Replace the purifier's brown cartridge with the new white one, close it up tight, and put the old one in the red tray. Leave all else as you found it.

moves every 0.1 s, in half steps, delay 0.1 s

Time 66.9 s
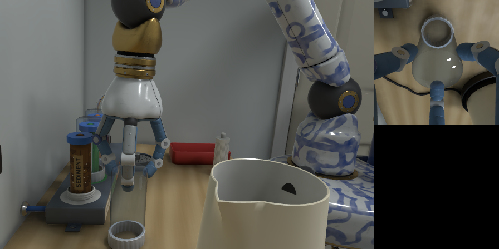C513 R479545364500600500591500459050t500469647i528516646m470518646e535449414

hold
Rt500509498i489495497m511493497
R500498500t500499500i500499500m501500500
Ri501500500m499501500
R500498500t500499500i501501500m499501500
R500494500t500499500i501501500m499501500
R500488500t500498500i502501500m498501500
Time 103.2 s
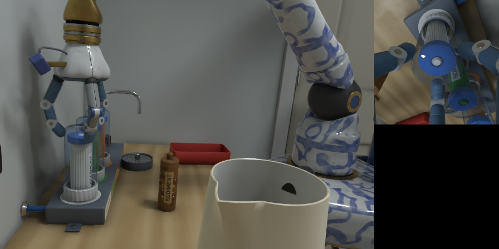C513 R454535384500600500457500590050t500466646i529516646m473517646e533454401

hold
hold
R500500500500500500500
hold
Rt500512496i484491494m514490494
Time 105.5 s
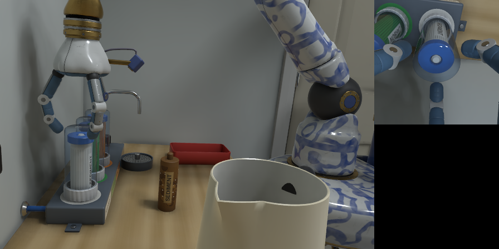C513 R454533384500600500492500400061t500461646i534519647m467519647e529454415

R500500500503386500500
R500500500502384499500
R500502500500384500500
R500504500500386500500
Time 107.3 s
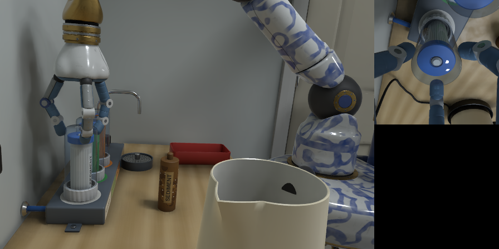C513 R454535384500600500600500494050t500467646i529517646m472516646e525456422

R500500500498586501500t500543474i451471457m549472457
R500500500500604500500
R501500502500608500500m548472458
R503500500498608501500
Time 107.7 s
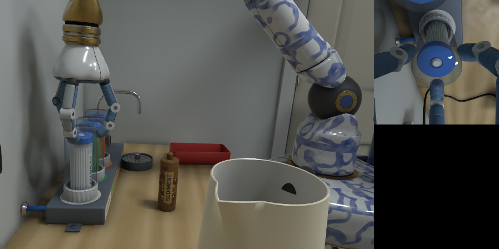C513 R454535384500600500571500429048t500468645i528517645m473516645e526455418

R503500500498606501500
R503500500499606498500
R501500502499608498500
R503500500498606501500
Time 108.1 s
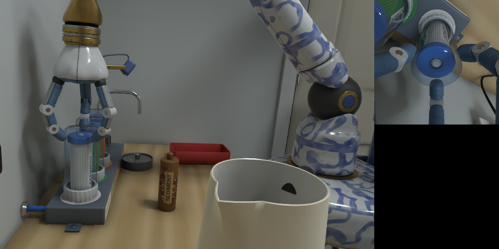C513 R454535384501600500496500400048t500468645i527517645m473516646e528454414

R503500500498606501500
R503500500500606500500
R503500500500608500500
R503500500498606501500
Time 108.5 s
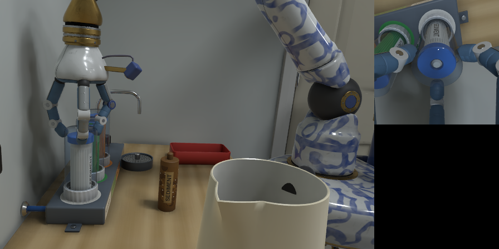C513 R454535384500600500424500435048t500468645i528518645m473517646e530454410

R503500500498606501500
R503500500499606498500
R502500499499606498500
R502500499500606500500
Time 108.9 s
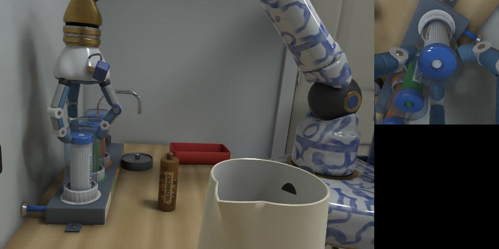C513 R454536384501600500401501512048t500469645i528518645m473517645e531454406

R503500500500598500500
R501500502500562500500
hold
R502500499500504500500
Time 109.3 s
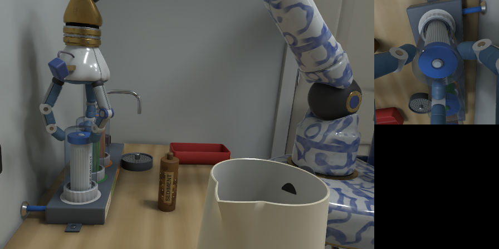C513 R454536384500600500417500555048t500468645i530516646m475518645e532454404

hold
hold
R500500497500514500500t500541476m544469459
R499500498500528500500
R500500500500528500500
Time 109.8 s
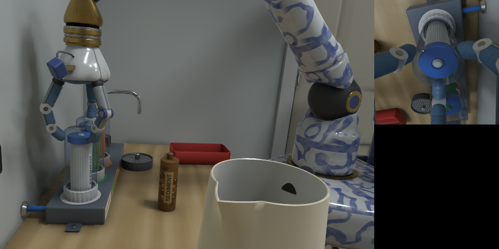C513 R455536384500600500421500561048t500468645i530515646m475518645e532454403

R502500499500524500500
R500500497500520500500i447475458m542467460
R497500497500516500500i445477457m539465460
hold
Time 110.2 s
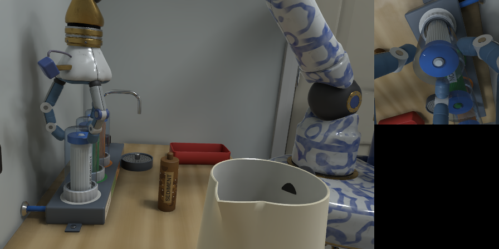C513 R455536384500600500431501572048t500468645i534512646m480521645e532454403

Ri443479457m537463461
R496500495501506502500
Ri443480457m536462461
hold
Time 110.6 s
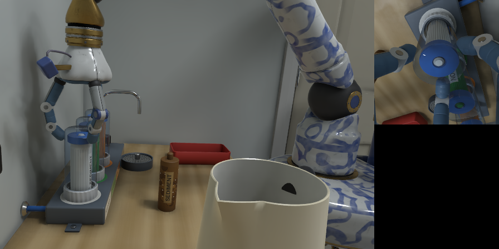C513 R455536384500600500431500573048t500468645i534512646m480521645e533454403

Rt500532484i450480467m534467469
R496498495t500512496i481493495m513489494
Rt500499500i500500501m500500501
Rt500499500i500501500m499500500
R496496495t500499500i501501500m499500500
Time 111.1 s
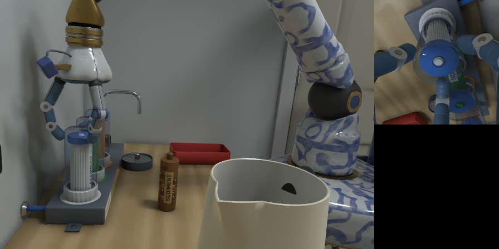C513 R455535384500600500432500573053t500466645i535512646m478523646e533454403

R499494498t500499500i502501500m500499499
R500488500t500496500i503503500m496500499
R500470500t500494501i500505500m492500500
R504454502t500496501i499505500m490500500
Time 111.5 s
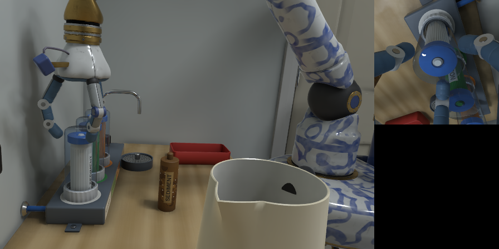C513 R454533384500600500433500574059t500463645i537514646m474524646e533453403

R518452505500494500500i498504500m492497501
R538462510500486500500m496497500
R567482516500470500500m499498500
R588502522502452499500i500501500m500499500
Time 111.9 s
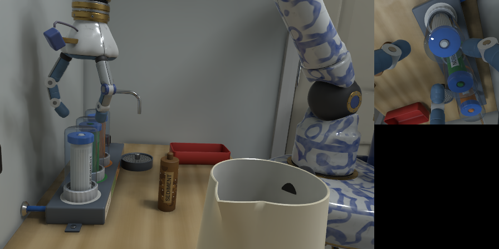C513 R460524385499600500427500569064t500460646i535519646m465521646e542446406

R595520523502442499500t500499500
R591534522502442499500
R585546521500442497500
R579554521500440497500
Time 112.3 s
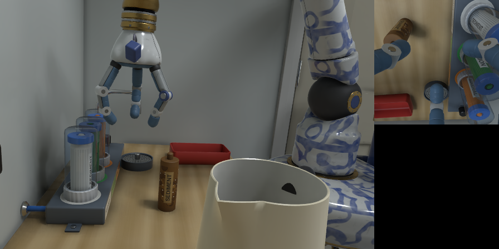C513 R481530390499600500405499532065t500459646i535520646m465520646e556437413

R564548516502442499500
R547536512502448499500
R525520507502468499500
hold
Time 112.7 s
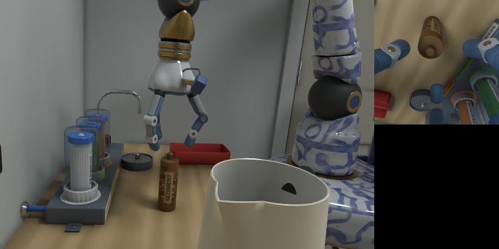C513 R494539393500600500400500492065t500459646i535520646m465520646e561435416

R502500499
R500500500499500498500
hold
hold
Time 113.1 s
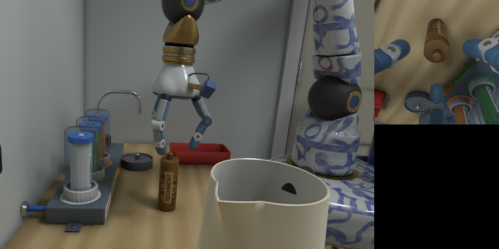C513 R494540393500600500401500489065t500459646i535520646m465520646e561435416

R500506500t500502500i498499500m502499500
R500516500t500504500i496498500m504498500
R500526503i496498500m504498500
R500532503t500504500i496498500m504498500
